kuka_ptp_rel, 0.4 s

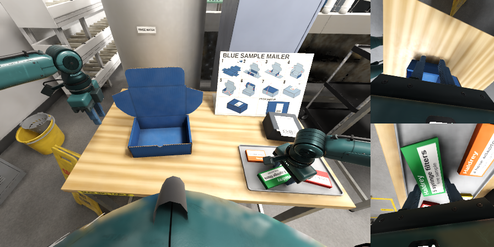R joints 62 81 -94 124 58 -73 128, 315 -375 820, 4 -17 -98, 97 23 0, 55. L joints 96 50 -101 89 94 -84 -51, 508 279 961, -1 0 -100, 100 0 -1, 31. Torso joints 408. Base. Head -4 47. Camera 109 -5 1335, 68 -5 -73, -7 -100 0

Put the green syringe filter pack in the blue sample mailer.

R: PTP_REL {A1 1.48, A2 0.19, A3 1.48, A4 1.78, A5 1.68, A6 -2.64, A7 -0.97}
R: GRIP(48.5)
